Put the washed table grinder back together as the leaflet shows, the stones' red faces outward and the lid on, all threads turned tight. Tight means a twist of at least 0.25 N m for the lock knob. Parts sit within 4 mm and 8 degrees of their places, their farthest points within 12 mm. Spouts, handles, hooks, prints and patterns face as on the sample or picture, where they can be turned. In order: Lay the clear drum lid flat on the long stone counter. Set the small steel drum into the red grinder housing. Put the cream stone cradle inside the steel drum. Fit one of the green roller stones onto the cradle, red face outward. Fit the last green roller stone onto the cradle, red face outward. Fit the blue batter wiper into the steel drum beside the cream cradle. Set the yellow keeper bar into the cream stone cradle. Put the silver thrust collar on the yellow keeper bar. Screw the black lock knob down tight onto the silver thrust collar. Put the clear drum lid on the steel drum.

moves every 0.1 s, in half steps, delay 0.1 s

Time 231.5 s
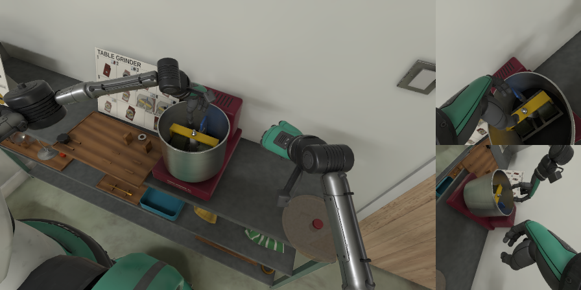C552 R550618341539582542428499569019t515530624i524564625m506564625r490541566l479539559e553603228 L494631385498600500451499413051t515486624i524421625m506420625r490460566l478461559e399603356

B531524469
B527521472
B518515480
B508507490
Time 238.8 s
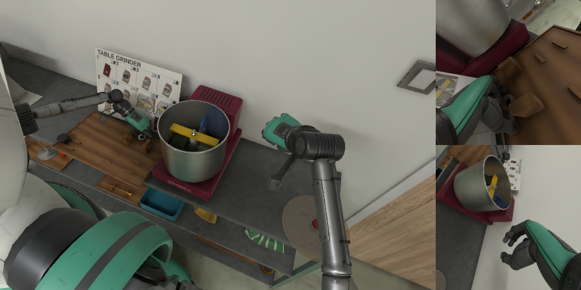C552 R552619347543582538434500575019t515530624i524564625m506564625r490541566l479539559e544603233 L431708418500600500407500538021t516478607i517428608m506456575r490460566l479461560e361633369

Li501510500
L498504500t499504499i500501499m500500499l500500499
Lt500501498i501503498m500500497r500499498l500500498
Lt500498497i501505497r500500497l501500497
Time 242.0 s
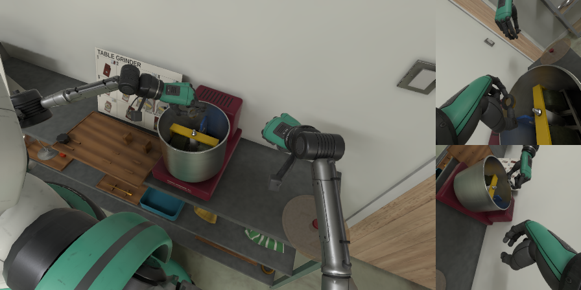C552 R552618347543582538434500575019t515530624i524564625m506564625r490541566l479539559e544603233 L491635386535590525406534509018t517477607i517431608m506455563r490457555l478458550e371626375

L504540497476500534500
L503540504478500533500
L505538503480500531500
L505532503483500526500
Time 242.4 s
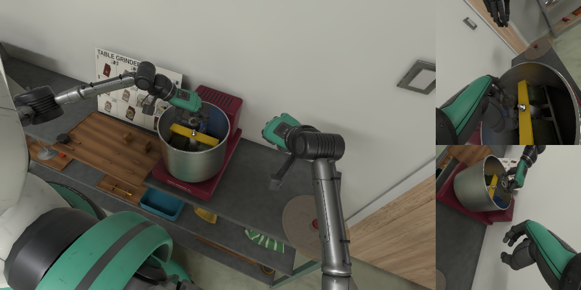C552 R552619347543582538434500575019t515530624i524564625m506564625r490541566l479539559e544603233 L492645384510599507401509504018t517477607i517431608m506455563r490457555l478458550e383622376

L502524502488500519500
L502512502492500512500
L500504500
hold
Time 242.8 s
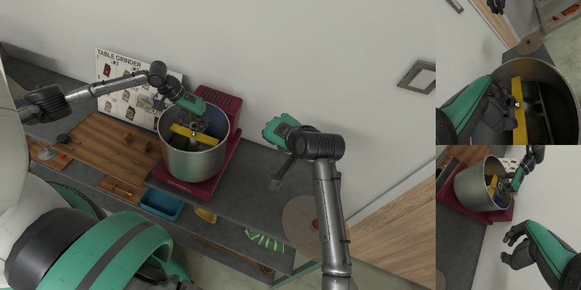C552 R553619347543582538434500575019t515530624i524564625m506564625r490541566l479539559e544603233 L492648384500600500400500504018t517477607i517431608m506455563r490457555l478458550e388621376

hold
hold
L500508498
L500518498500500502500
L500522498
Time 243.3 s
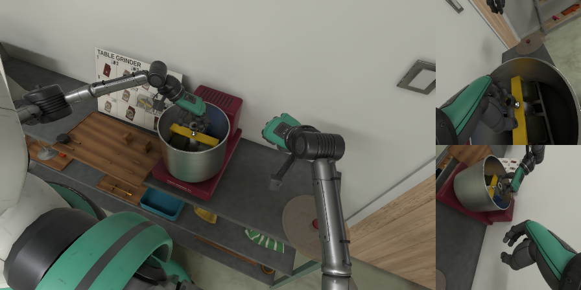C552 R552618347543582538434500575019t515530624i524564625m506564625r490541566l479539559e544603233 L492649384500600500400500504018t517477607i517431608m506455563r490457555l478458550e388621376

L500520500
L500520500
L498520500
L498520500
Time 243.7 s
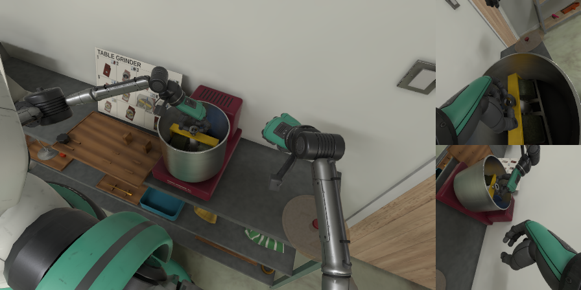C552 R552619347543582538434500575019t515530624i524564625m506564625r490541566l479539559e544603233 L492654384499600501400499504018t517477607i517431608m506455563r490457555l478458550e387623375

L500518500
L500510500
hold
hold
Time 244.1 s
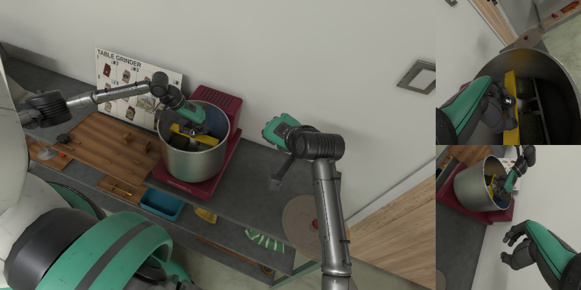C552 R552619347543582538434500575019t515530624i524564625m506564625r490541566l479539559e544603233 L492657384499600500400499504018t517477607i517431608m506455563r490457555l478458550e387625375

Lt500497499i500504499
L500498500t501500500i500501500
L500496500t500501500i500499500
L500494500t499502500i500498500
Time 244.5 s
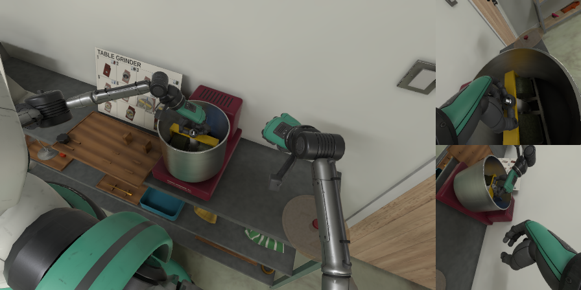C552 R552618347543582538434500575019t515530624i524564625m506564625r490541566l479539559e544603233 L492657384499600501400499504019t518477607i517431608m506455563r490457555l478458550e387625375

L500484500t499503500i500498500
L500472498t499503500i500497500
L500452498t499508502i499492500m500501504r500502504l500501503
L500438498i498491502m500502507
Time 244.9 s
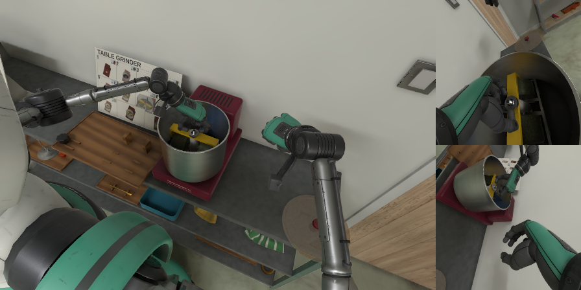C552 R552619347543582538434500575019t515530624i524564625m506564625r490541566l479539559e544603233 L492653384499600501400499504024t517481607i517427608m506455563r490457556l478458550e387624375

L500444500t499505502m500502507r500502507l501502506
L500460500m500500506r500500504l500501503
L500480500m500499504r500500504
L500492500498500500500m500499503r500500502l500500502
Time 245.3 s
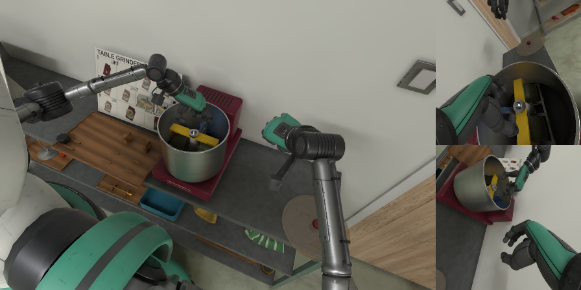C552 R552619347543582538434500575019t515530624i524564625m506564625r490541566l479539559e544603233 L492642384499600501400499504034t515487610i515419610m506457572r490459563l478460556e389619377

Lr500500502
Lm500500501r500500502
Li500500501l501500501
Lt500502503i500497505m500500504l501500501
Lt503508510i502489512m499495523
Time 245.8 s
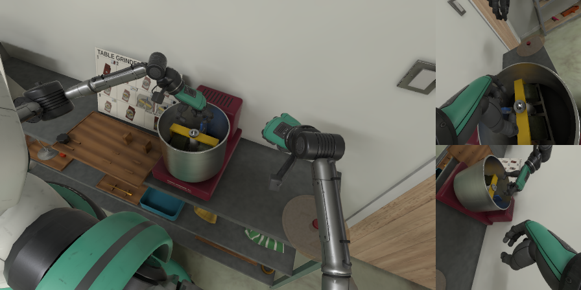C552 R552619347543582538434500575019t515530624i524564625m506564625r490541566l479539559e544603233 L492642384499600500400499504034t515487610i515419611m506456574r490459565l479460558e389619377

Lt500516514i504481513m499472544r500501500l500501501
Lt500521510i506482508m500448544
Lt498516503i506489502m501445526r500501500
Lt499508500i505495500m502467506
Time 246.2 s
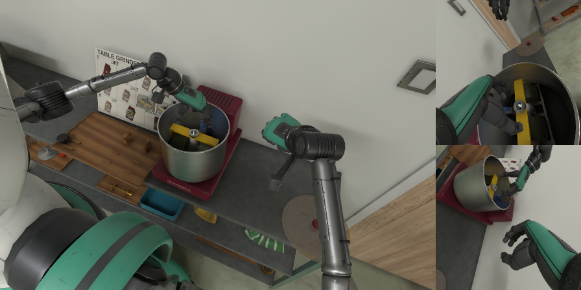C552 R552619347543582538434500575019t515530624i524564625m506564625r490541566l479539559e544603233 L492642384499600500400499504084t516507624i520397625m505419624r490460566l478461559e389619377

Lt499503499m501484499
hold
Lt500496501i500503501m500504500
L498496498505500495500t500490502i500509501m500512501e488496502
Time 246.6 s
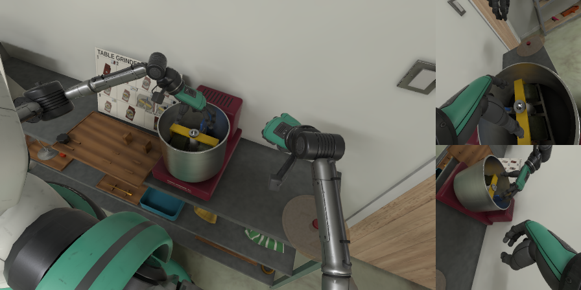C552 R552619347543582538434500575019t515530624i524564625m506564625r490541566l479539559e544603233 L492642384499600500400499504096t515512623i524396625m506395625r490460566l478461559e389619377

L498490498508500488500t500486501i500511500m500513500
L496482499512500479500i500510499m500512500
L495478497517500474500t500493500i500509499m500512500
L493472497520500469500i500505500m500505500
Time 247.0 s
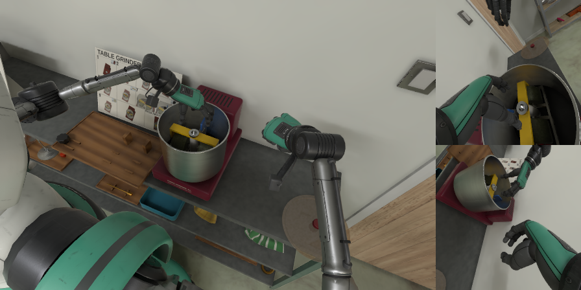C552 R553619347543582538434500575019t515530624i524564625m506564625r490541566l479539559e544603233 L492640384509599507400509504072t515497627i523409625m506411625r490460566l478461559e385619377

L493472497522500469500t500498498i500506500m500505500
L490474500522498469500t500493499i500505500
L483476508522498469500t500497500i500503500m500504500
L463480526521494471500t500499500i500502500m500501500
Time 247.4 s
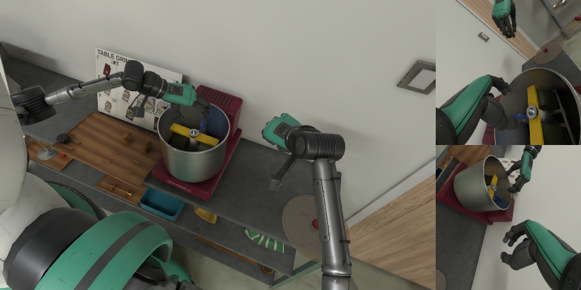C552 R552619347543582538434500575019t515530624i524564625m506564625r490541566l479539559e544603233 L491634384531592523405531507060t515492624i523416625m506417625r490460566l478461559e375623376

L442486545520488477500t500499500
L427494562516484487500t500494500i500503500m500502500
L420502570511484494500t500498500i500501500m500499500
L416508568507482496500t500499500m500499500
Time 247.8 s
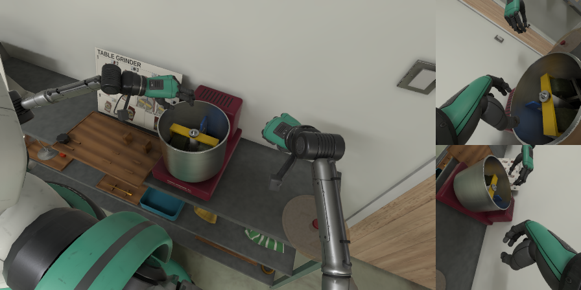C552 R552618347543582538434500575019t515530624i524564625m506564625r490541566l479539559e544603233 L478631395541583538410543503055t515489624i523419625m506419625r490460566l478461559e359626372

L413512565508482498500m500499500
L412518557506482499500
L408526550506482501500
L406534540504482501500
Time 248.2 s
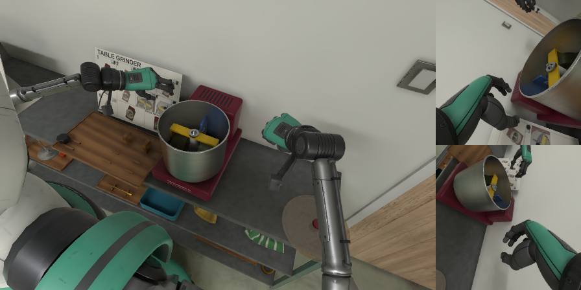C552 R552619347543582538434500575019t515530624i524564625m506564625r490541566l479539559e544603233 L460634409537580547411545494056t515489624i523418625m506418625r490460566l478461559e342622367

L405538534502480502500e426458458
L404544528503480504500
L403548524503482504500
L404548522501482504500
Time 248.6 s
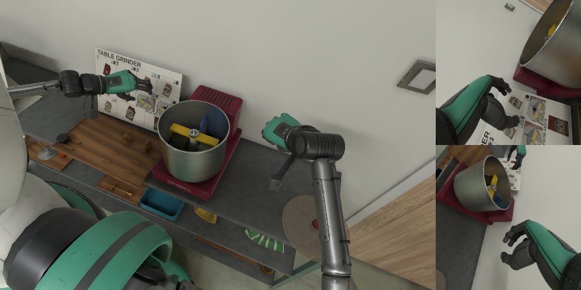C552 R552619347543582538434500575019t515530624i524564625m506564625r490541566l479539559e544603233 L439643416529579554412544483056t515489624i523418625m506418625r490460566l478461559e326614358

L404546520501482504500
L404546520501482504500
L406548518499482504500
L406548511495482503500
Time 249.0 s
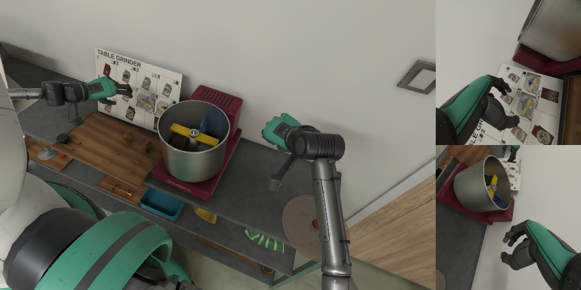C552 R552618347543582538434500575019t515530624i524564625m506564625r490541566l479539559e544603233 L418653420520580557414542472056t515489624i523418625m506418625r490460566l478461559e316600349

L403548506491482504500
L402548500484482503500
L403548494478482503500
L403548487474482503500
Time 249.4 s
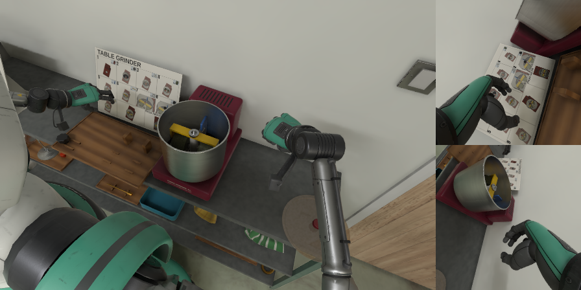C552 R552619347543582538434500575019t515530624i524564625m506564625r490541566l479539559e544603233 L397664421511585552417536458056t515489624i523418625m506418625r490460566l478461559e314586345

L404548481470484502500
L405548477468484503500
L405548475466484503500
L405548475466484503500
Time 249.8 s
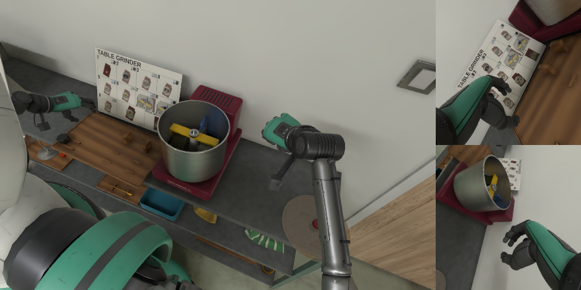C552 R552618347543582538434500575019t515530624i524564625m506564625r490541566l479539559e544603233 L376674416504594533423524441056t515489624i523418625m506418625r490460566l478461559e312580340

L407548476464484501500
L409548476465484501500
L415548477468486503500
L442540486478490503500
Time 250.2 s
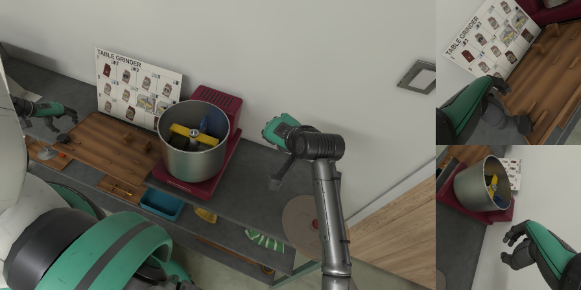C552 R552618347543582538434500575019t515530624i524564625m506564625r490541566l479539559e544603233 L357685410501600508430507429056t515489624i523418625m506418625r490460566l478461559e312578338

L467534490488496500500
L487520497
hold
L502500500500500502500
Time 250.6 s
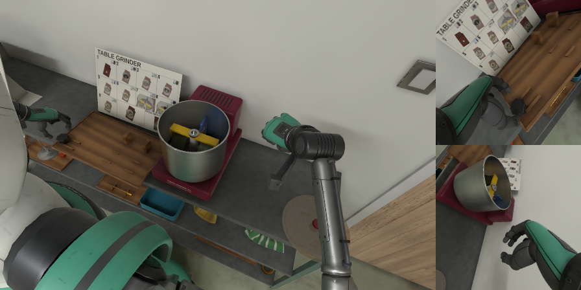C552 R552618347543582538434500575019t515530624i524564625m506564625r490541566l479539559e544603233 L350691408500600500432500426056t515489624i523418625m506418625r490460566l478461559e312581339

hold
hold
L498508498
L498520498
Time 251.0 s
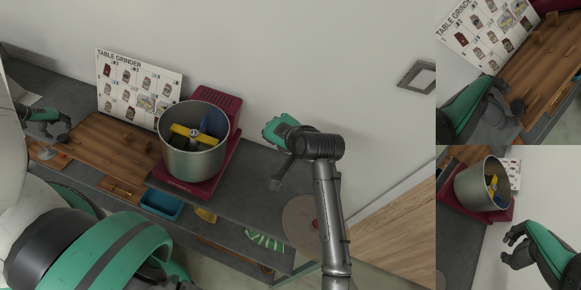C552 R552619347543582538434500575019t515530624i524564625m506564625r490541566l479539559e544603233 L350691408500600500432500426056t515489624i523418625m506418625r490460566l478461559e312580339

L500530498
L498534498
L500530500
L500522502
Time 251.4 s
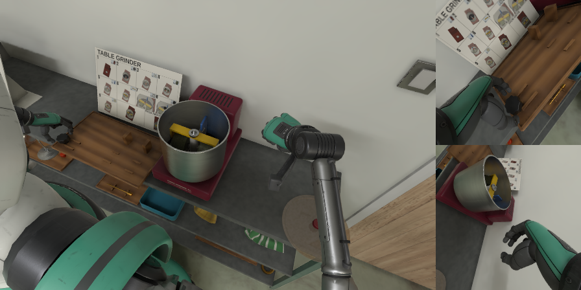C552 R552618347543582538434500575019t515530624i524564625m506564625r490541566l479539559e544603233 L350698407500600500432500426056t515489624i523418625m506418625r490460566l478461559e312586341

L500512500
hold
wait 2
Lt500497500i500503500m500503500
Lt500491500i500508500m500508500
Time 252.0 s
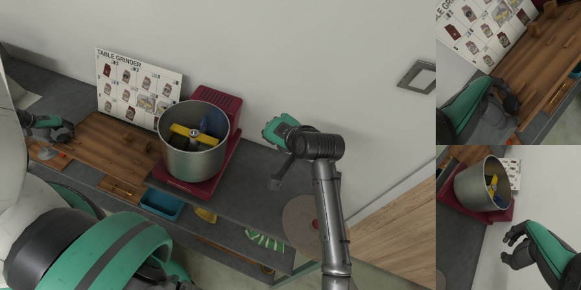C552 R552618347543582538434500575019t515530624i524564625m506564625r490541566l479539559e544603233 L350699407500600500432500426056t515489624i523418625m506418625r490460566l478461559e312588341

Lt500498500i500501500m500502500
Lt500494500i500502500m500502500r500500499
Lt500499500i500502500m500502500r500500501
Lt500496500i500505500m500505500r500500501
